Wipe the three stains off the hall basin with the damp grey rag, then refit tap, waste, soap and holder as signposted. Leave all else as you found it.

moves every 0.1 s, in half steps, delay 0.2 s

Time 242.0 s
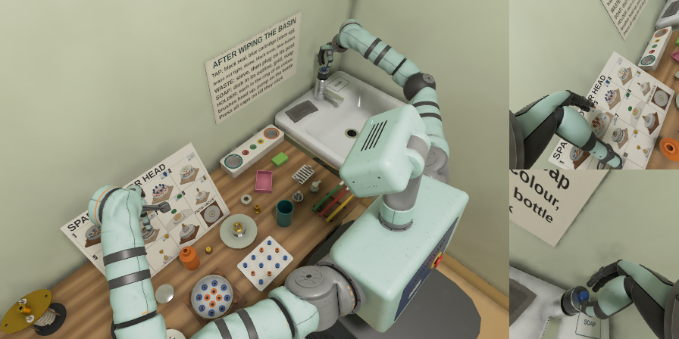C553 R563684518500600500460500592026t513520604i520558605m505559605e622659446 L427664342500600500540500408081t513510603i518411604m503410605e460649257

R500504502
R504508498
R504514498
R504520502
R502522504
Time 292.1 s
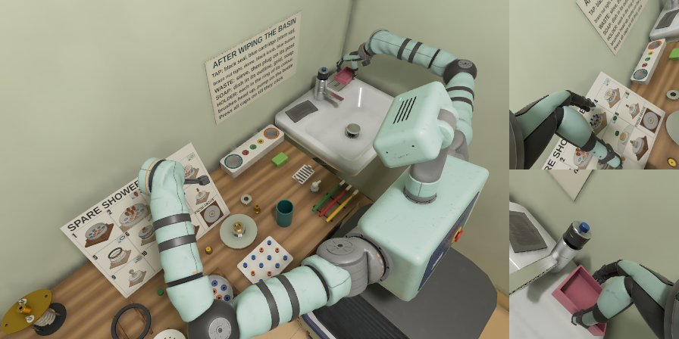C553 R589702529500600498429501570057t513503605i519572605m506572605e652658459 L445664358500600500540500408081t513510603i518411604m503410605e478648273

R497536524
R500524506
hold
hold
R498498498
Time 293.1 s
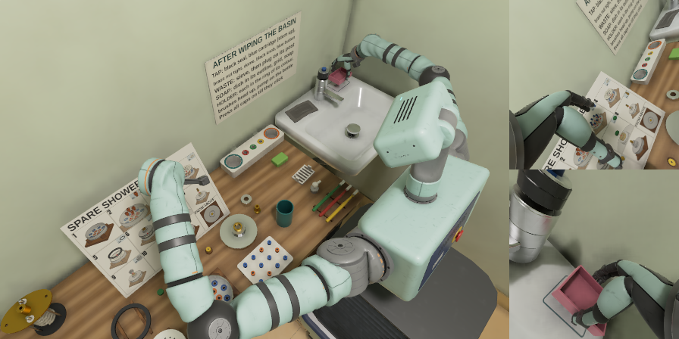C553 R588712539499600500431500572057t513503605i519572605m506572605e645664462 L445664358500600500540500408081t513510603i518411604m503410605e478649273

R500496496
hold
hold
R502496496
hold
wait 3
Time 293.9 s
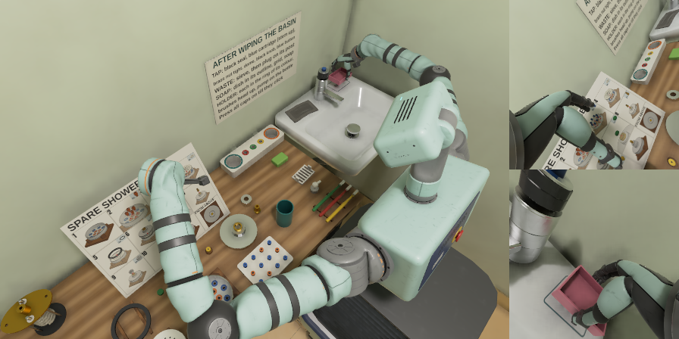C553 R588712539499600500431500572057t513503605i520572606m505572605e646664462 L445665358500600500540500408081t513510603i518411604m503410605e478649273

hold
Ri501494500m499492499
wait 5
R502510500
R502524502498500498500
R502530504
R500528502500498500500
R500522500
R502512498
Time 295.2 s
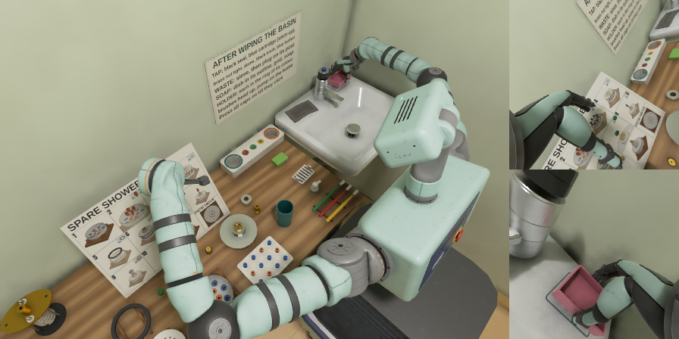C553 R588718540500600499431501572057t513503605i521572606m505572605e643668462 L445665358500600500540500408081t513510603i518411604m503410605e478649273

R502504498
hold
hold
hold
hold
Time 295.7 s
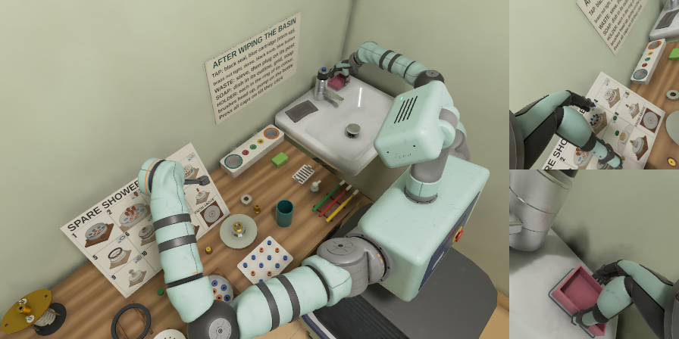C553 R588721540500600499430501572057t513503605i521572606m505572605e643669462 L445664358500600500540500408081t513510603i518411604m503410605e478648273

Ri499494500
Rt500511500i499497500m500494499
Rt500503501i499505501m500500501
Rt500496501i499510501m499509501
Rt500491499i499515498m499513500
Rt500491499i498511498m499514500
Rt499490498i499507498m499510499
Ri499503499
hold
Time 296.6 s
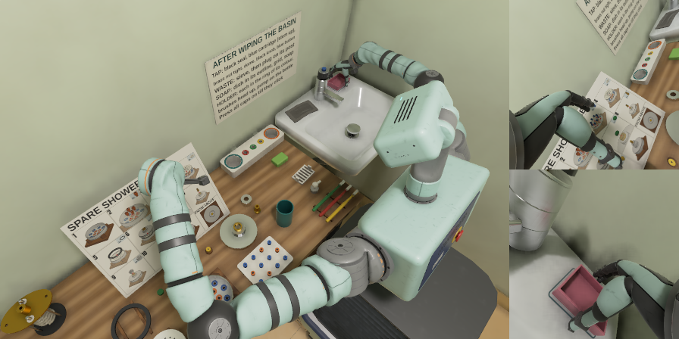C553 R588721540500600499430501572081t513493604i518589604m504587606e643669462 L445665358500600500540500408081t513510603i518411604m503410605e478649273

R502492496
R502472496m500501500
R500446494
R501418484500496500500
R501402466498490500500
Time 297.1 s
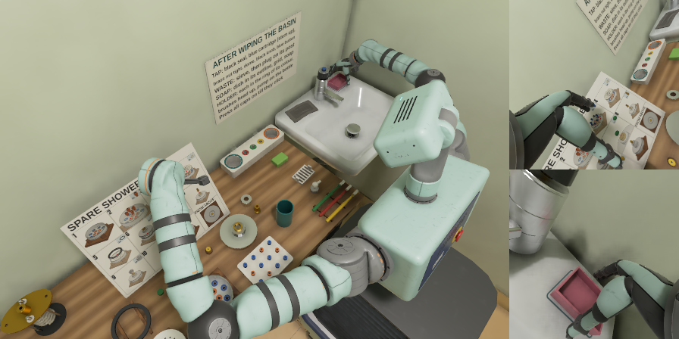C553 R588717540500600499430501572081t512490603i518587605m503589605e643668462 L445665358500600500540500408081t513510603i518411604m503410605e478649273

R503406442498484500500
R502418420498478500500
R502440404496474500500
R501460396494472500500
R501474390494470502500
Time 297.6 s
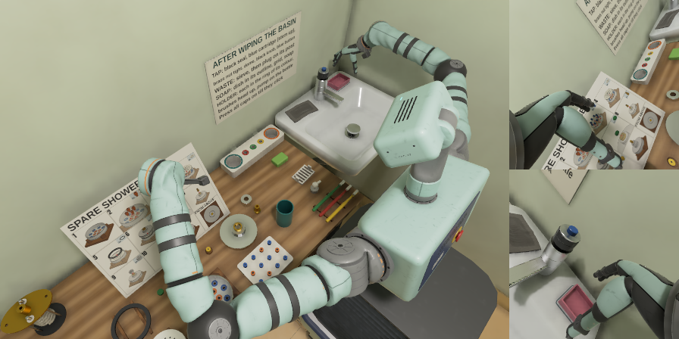C553 R588693523501600498420502559081t512490603i518587605m503590605e657655457 L445664358500600500540500408081t513510603i518411604m503410605e478648273

R501484388494468502500
R499492388494468500500
R499496388494468500500
R495500390494468500500
R489500391492466500500
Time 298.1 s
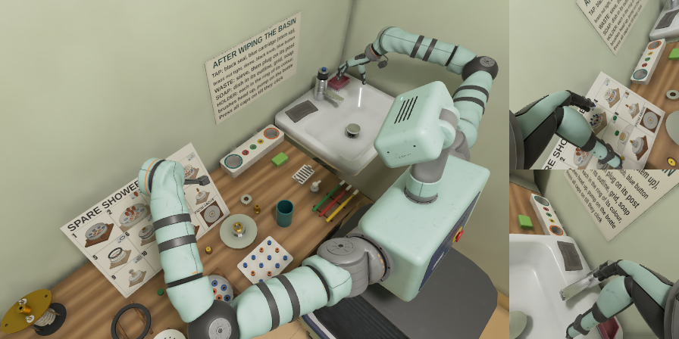C553 R588690493502600496406503534081t512490603i518587605m503590605e670647448 L445665358500600500540500408081t513510603i518411604m503410605e478649274

R483500393492466502500
R478500397494464502500
R470500399494464500500
R462500402492462500500
R454502408492460500500e463516532
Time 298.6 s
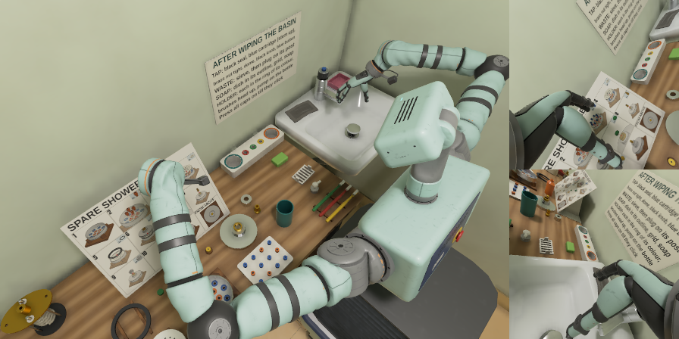C553 R583690467504600493400504505081t512490603i518587605m503590605e673644445 L445665358500600500540500408081t513510603i518411604m503410605e478649274

R446502416494460502500e446524542
R437500423494462502500e428532549
R431500429494462500500e416532550
R427502435494460502500
R423508439494460502500
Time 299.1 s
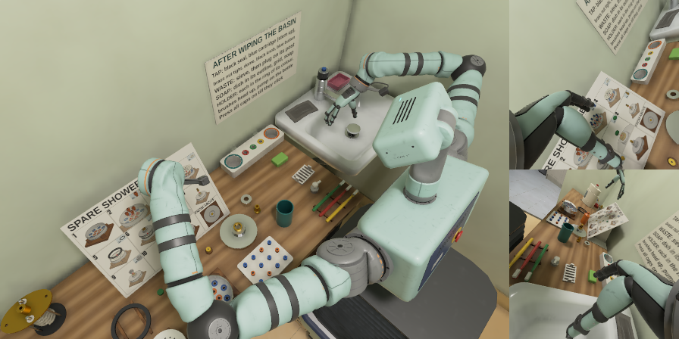C553 R568691444507599489405504469081t512490603i518587605m503590605e662650454 L444665358500600500540500408081t513510603i518411604m503410605e478649274

R422524443496462502500
R426540447496466502500
R436560453496470502500
R448582462496474502500
R463598472498482502500
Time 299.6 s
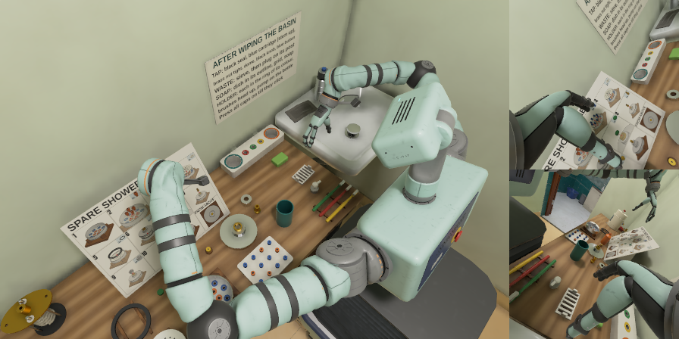C553 R547698428512599488422502437081t512490603i518587605m503590605e633660463 L444665358500600500540500408081t513510603i518411604m503410605e478649274

R479602483500488502500
R490590492
R498570498
R504546500
R504524500
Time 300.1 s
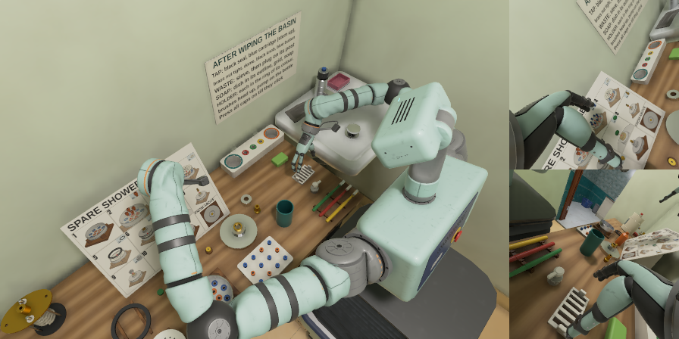C553 R539726422513598488431500427081t512490603i518587605m503590605e619679462 L444665358500600500540500408081t513510603i518411604m503410605e478649274

R502510500500500500500
hold
hold
hold
hold
hold
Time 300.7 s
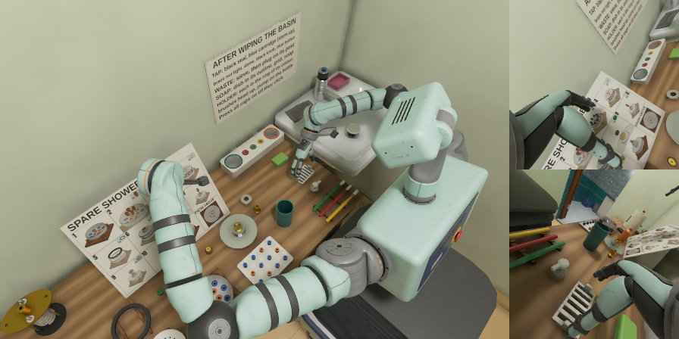C553 R539729423513598488431500427081t512490603i518587605m503590605e619682462 L444665358500600500540500408081t513510603i518411604m503410605e478649274

R504496502
hold
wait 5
R502518500
R502538500
R502534498
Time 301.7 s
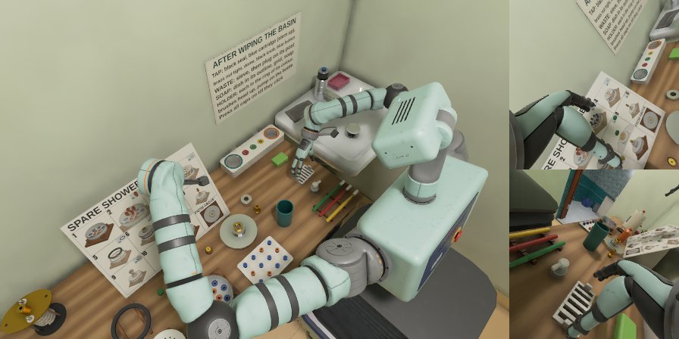C553 R539731423513598488431500427081t512490603i518587605m503590605e619683462 L444665358500600500540500408081t513510603i518411604m503410605e478649274

R502522500
R502510500
hold
R502498498
hold
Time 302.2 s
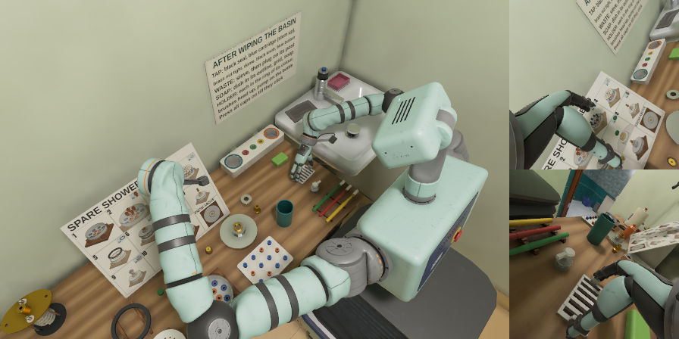C553 R539737423513598488431500427081t512489603i518587605m503590605e619686461 L444665358500600500540500408081t513510603i518411604m503410605e478649274

Rt500507501i500498500m500497500
Rt500509501i500496500m500495500
Rt500505501i500499500
Rt500502501i500502499m500495500
Rm500495500
Rm500495500
Rt500504501m500501500
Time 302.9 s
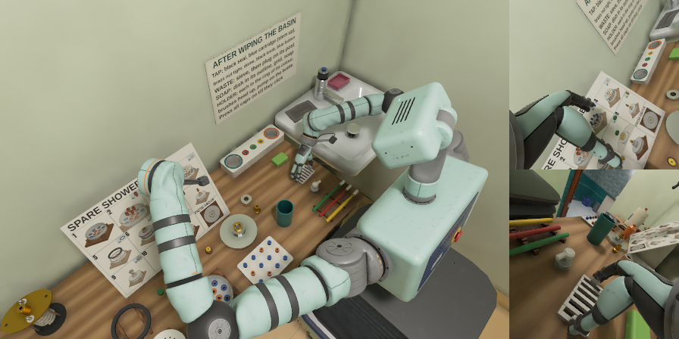C553 R539737423513598488431500427081t512492603i518585606m503585605e619686461 L444665358500600500540500408081t513510603i518411604m503410605e478649274

Rt500511502i500498500m500499500
Rt500517503i500494501m500497500
Rt500519503i500492502m500494500
Ri500492502
Rm500494500
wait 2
R502474500e498480504
R504444500
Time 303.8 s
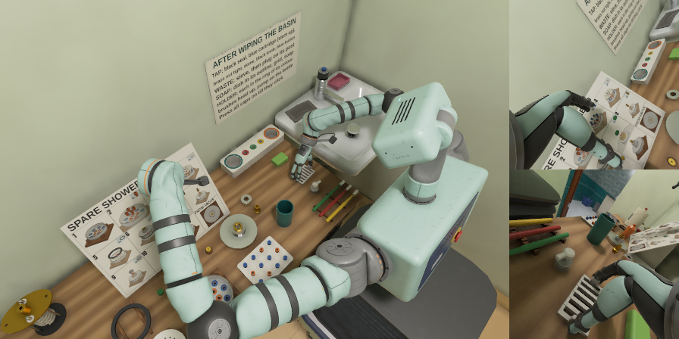C553 R539737423513598488431500427078t512493604i518584606m503583605e619686461 L444665358500600500540500408081t513510603i518411604m503410605e478649274

R506416502500502500500
R508398506500506500500
R511388513500514500500
R519388521500522500500
R527400529500530500500
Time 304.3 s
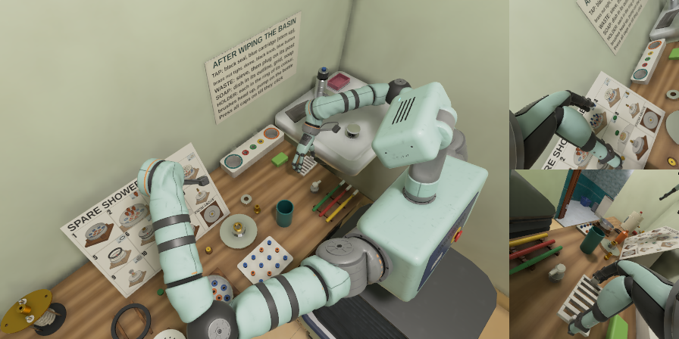C553 R540718424512599488429501430078t512493604i518584606m503583605e622672463 L444665358500600500540500408081t513510603i518411604m503410605e478649274

R532414537498536500500
R538430544498542500500
R542446548500548500500
R544462550500550500500
R544474552500552500500
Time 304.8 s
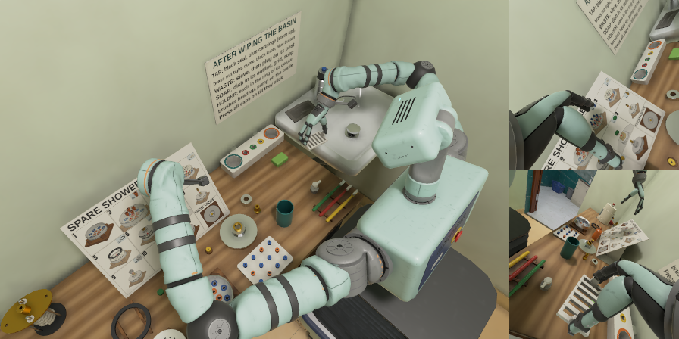C553 R548694434507599485409500458078t512493604i518584606m503583605e639657462 L444665358500600500540500408081t513510603i518411604m503410605e478649274

R544484552500552500500
R544490552500552500500
R544492552500552500500
R544494554500552498500
R542494556500552498500
